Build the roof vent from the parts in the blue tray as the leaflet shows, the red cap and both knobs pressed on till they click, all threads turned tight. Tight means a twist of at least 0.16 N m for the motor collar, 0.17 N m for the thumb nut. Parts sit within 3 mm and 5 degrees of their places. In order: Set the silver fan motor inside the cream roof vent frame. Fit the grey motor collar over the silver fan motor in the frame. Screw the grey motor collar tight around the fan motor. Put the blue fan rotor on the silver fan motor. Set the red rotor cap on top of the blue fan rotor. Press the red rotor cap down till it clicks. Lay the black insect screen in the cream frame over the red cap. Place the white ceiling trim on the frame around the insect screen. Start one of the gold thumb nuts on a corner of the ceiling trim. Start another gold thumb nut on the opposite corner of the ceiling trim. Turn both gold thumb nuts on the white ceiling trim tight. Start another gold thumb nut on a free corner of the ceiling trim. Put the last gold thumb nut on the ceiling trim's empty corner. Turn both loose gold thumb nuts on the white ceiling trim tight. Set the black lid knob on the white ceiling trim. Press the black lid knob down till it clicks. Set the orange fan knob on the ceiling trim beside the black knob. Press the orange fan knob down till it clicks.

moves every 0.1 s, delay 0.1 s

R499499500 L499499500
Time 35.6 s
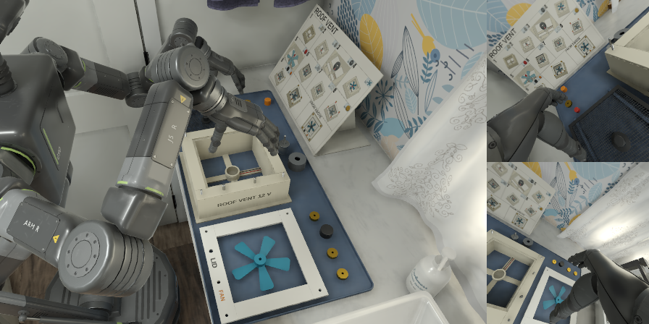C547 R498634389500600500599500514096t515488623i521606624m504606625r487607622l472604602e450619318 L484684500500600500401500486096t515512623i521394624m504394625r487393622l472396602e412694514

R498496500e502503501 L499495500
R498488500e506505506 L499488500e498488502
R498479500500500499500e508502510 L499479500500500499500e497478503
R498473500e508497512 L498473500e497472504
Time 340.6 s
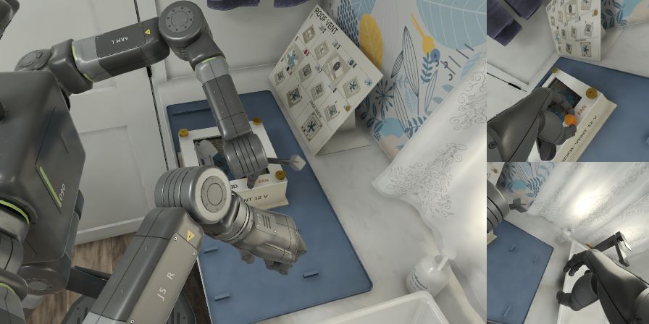C547 R507638329500600500599500511039t516520625i524574625m506573625r490540566l479540559e449601256 L504676402498600502490502401018t514471624i524439625m506438625r490457556l478458551e468600439

Lt500503500i500497500m500497500
Lt501504500i500493500m500495500r500502503l500502502
Lr500501503l501503503
Lm500497501r500502506l501502505
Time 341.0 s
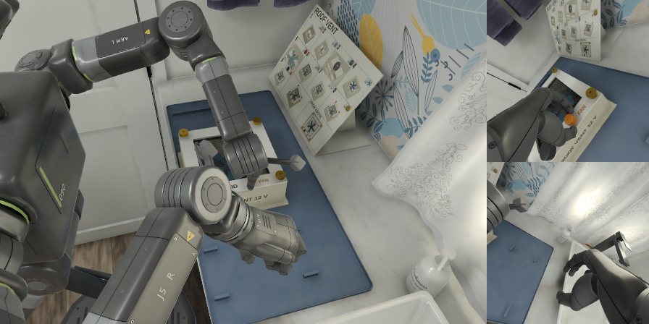C547 R507638329500600500599500511039t516520625i524574625m506573625r490540566l479540559e449601256 L504677402498600502490502401027t514475624i524433625m506433625r490458558l478460553e468600439

Lr500501504
Lr500500502l500500503
Lr500500502
L499496501r500500502l500500502
L498490501r500500502
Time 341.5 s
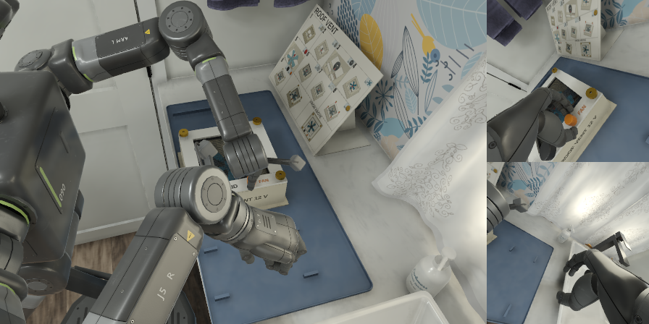C547 R507638329500600500599500511039t516520625i524574625m506573625r490540566l479540559e449601256 L504676402498600502490502401029t515475624i524431625m506432626r490459563l478461557e468600439

L498486504r500500502l501500502
L498485510499500499500
L498488514498500499500r500501501l500500501
L497494516498500499500r500501501
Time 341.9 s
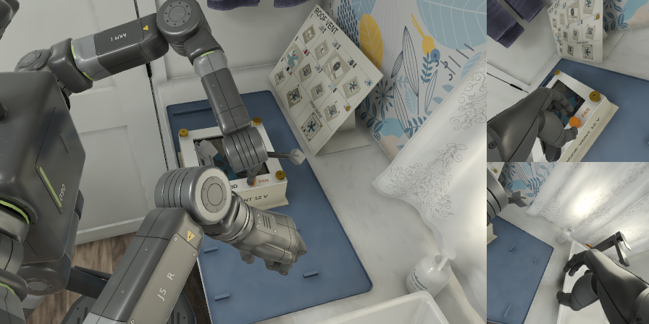C547 R507638329500600500599500511039t516520625i524574625m506573625r490540566l479540559e449601256 L504671405499600502490502401029t515475624i524431625m506432626r490459565l479461560e466596443

L497499513498500499500
L498500507
hold
hold
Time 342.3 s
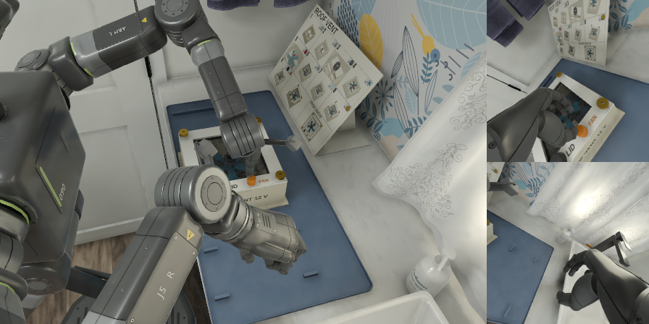C547 R507638329500600500599500511039t516520625i524574625m506573625r490540566l479540559e449601256 L504671409499600499490499401029t515475624i524431625m506432626r490460566l478461560e465596447

hold
L499502501
L499505502501500499500
L499507501
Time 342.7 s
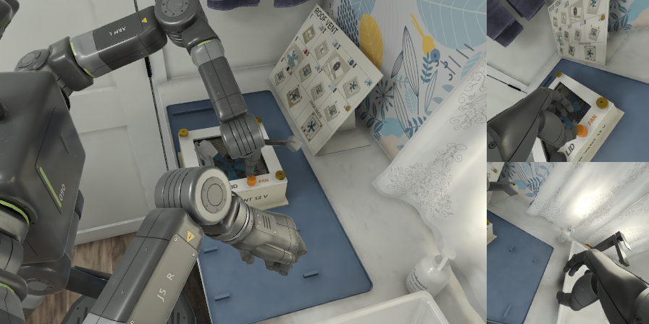C547 R507638329500600500599500511039t516520625i524574625m506573625r490540566l479540559e449601256 L504672408500600500490500401029t515475624i524431625m506432626r490460566l478461560e466597447

L499507501
L499510501
L499513502
L499516502t501501501
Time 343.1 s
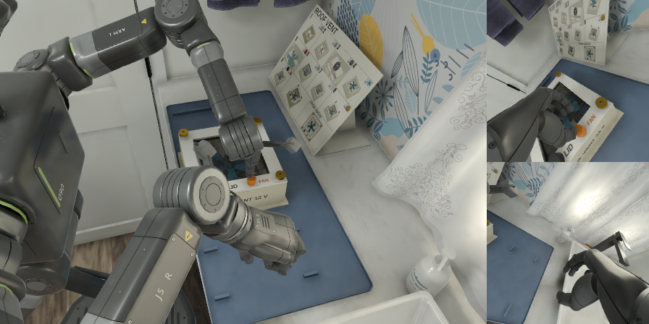C547 R506638329500600500599500511039t516520625i524574625m506573625r490540566l479540559e449601256 L504672408501600500490500401028t514474624i524431625m506432626r490460566l478461560e466597447

L499517502t502501501
L499517502
Lt503503502
L500517503t503504502
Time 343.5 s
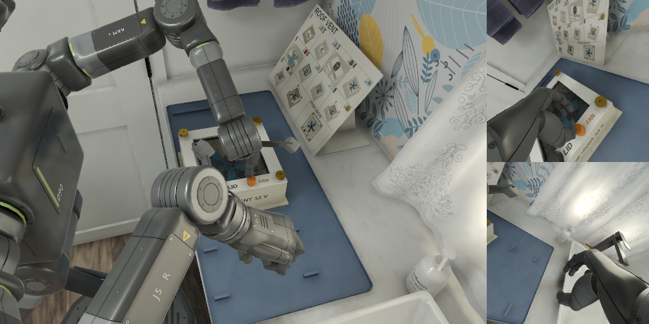C547 R506638329500600500599500511039t516520625i524574625m506573625r490540566l479540559e449601256 L504673408502600498490499401026t514473623i524431625m506432626r490460566l478461560e466597447

hold
Lt503505502
L500514503t503506503e503505493
L500508503e501500494
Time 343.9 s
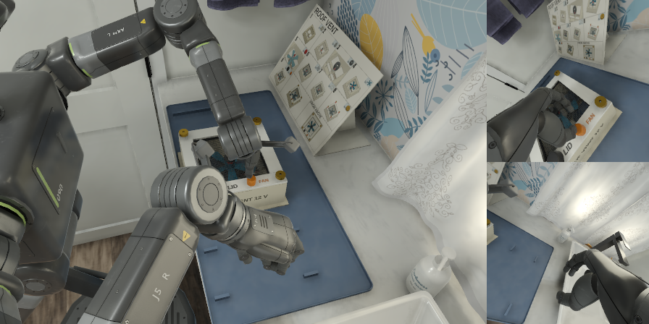C547 R506638329500600500599500511039t516520625i524574625m506573625r490540566l479540559e449601256 L504673408502600498489498401026t514473623i524431625m506432626r490460566l478461560e466597448

L500503503t503507502
L499497502502500502500
L499495501
L499495500t501502500
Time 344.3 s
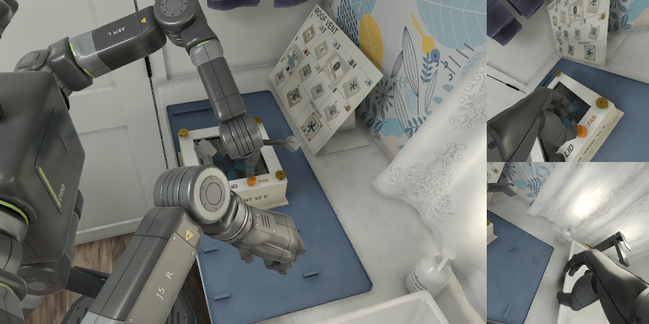C547 R507638329500600500599500511039t516520625i524574625m506573625r490540566l479540559e449601256 L504672409500600499490499401032t517478626i524431625m506432626r490460566l478461560e465596447

Lt499497499
Lt498496499
hold
L499498501t499501500i500497500m501497500
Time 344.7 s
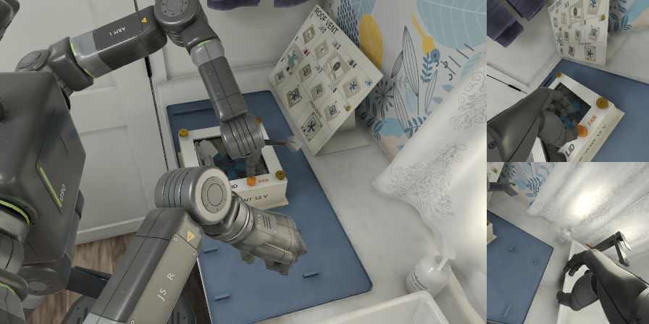C547 R507638329500600500599500511039t516520625i524574625m506573625r490540566l479540559e449601256 L504671408500600500490500401030t516476625i524431625m506432626r490460566l478461560e465596447

L499492501t500507500i500492500m501491500
L499483501t500513500i500487500m500487500
L499471501t500514500i500487500m500487500
L498462501
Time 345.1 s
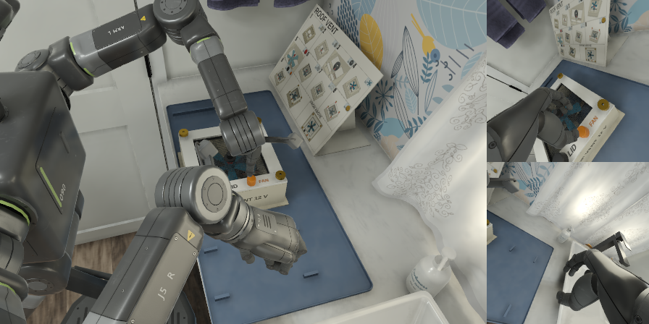C547 R507638329500600500599500511039t516520625i524574625m506573625r490540566l479540559e449601256 L504667409500600500489500401050t515485625i524421625m506420626r490460566l478461560e464593447

L498456501e489476500
L499457501e487472496
L499466501e487473493
L499477501
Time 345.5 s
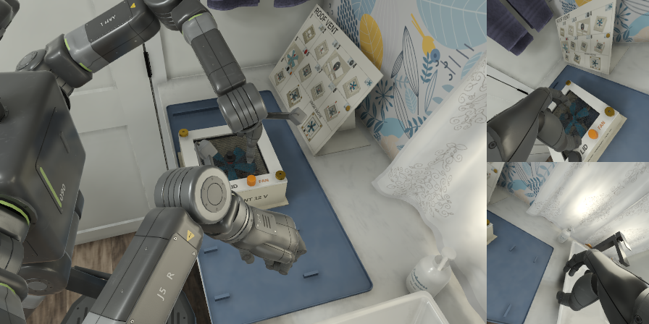C547 R507638329500600500599500511039t516520625i524574625m506573625r490540566l479540559e449601256 L504650408500600500490500401062t515492625i524415625m506415626r490460566l478461560e459582446

L499488501
hold
L499499501500500499500
hold
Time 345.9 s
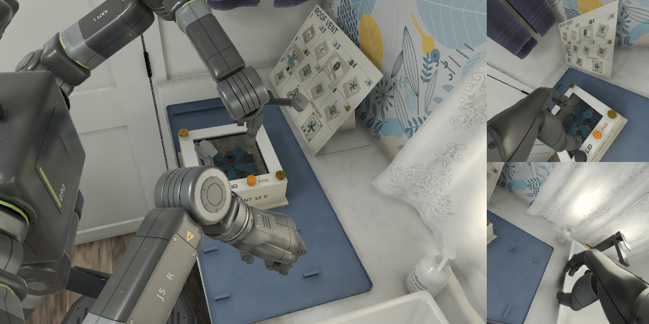C547 R507638329500600500599500511039t516520625i524574625m506573625r490540566l479540559e449601256 L504646408500600500490500401062t515492625i524415625m506415626r490460566l478461560e458580446

hold
hold
hold
hold
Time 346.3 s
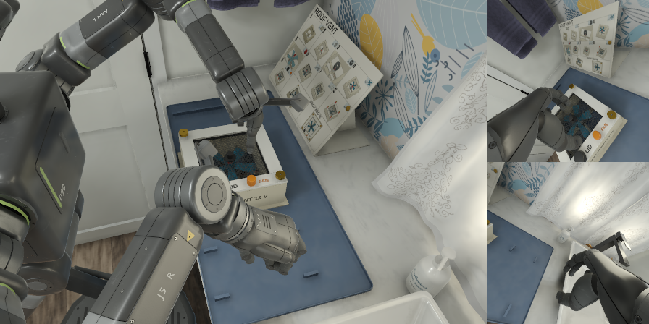C547 R507638329500600500599500511039t516520625i524574625m506573625r490540566l479540559e449601256 L503646408500600500490500401062t515492625i524415625m506415626r490460566l478461560e458580446

hold
hold
hold
hold
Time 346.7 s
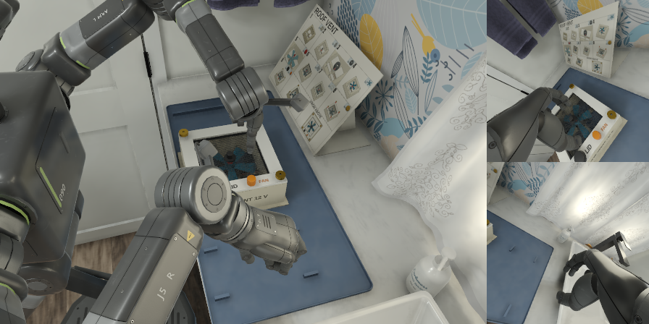C547 R507638329500600500599500511039t516520625i524574625m506573625r490540566l479540559e449601256 L504646408500600500490500401062t515492625i524415625m506415626r490460566l478461560e458580446

hold
hold
hold
hold
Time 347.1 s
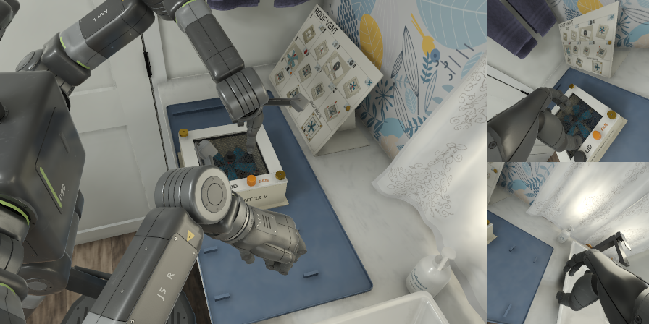C547 R507638329500600500599500511039t516520625i524574625m506573625r490540566l479540559e449601256 L504646408500600500490500401062t515492625i524415625m506415626r490460566l478461560e458580446

done
